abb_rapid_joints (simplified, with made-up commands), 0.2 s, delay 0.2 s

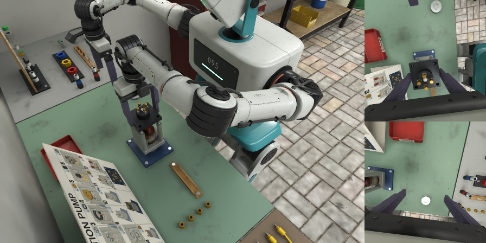R joints 118 75 -102 114 -77 101 -142, 379 -361 192, 0 0 -100, 4 -100 -1, 128. L joints 111 -1 -93 88 111 -88 1, 367 -85 190, 0 0 -100, -100 -4 0, 90. Torso joints 341. Base. Camera 574 458 815, -36 -54 -76, -82 57 -1
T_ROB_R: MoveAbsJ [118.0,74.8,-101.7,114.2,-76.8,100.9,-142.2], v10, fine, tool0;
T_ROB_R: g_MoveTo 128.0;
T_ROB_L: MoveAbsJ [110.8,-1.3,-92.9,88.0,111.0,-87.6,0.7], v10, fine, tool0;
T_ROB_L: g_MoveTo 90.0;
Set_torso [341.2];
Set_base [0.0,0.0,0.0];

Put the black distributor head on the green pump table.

T_ROB_R: MoveAbsJ [118.1,74.9,-101.7,114.3,-76.8,100.9,-142.1], v10, fine, tool0;
T_ROB_L: MoveAbsJ [113.6,8.0,-90.8,91.7,113.3,-91.8,-3.7], v300, fine, tool0;
T_ROB_L: g_MoveTo 79.6;
Set_base [-0.1,0.0,0.0];
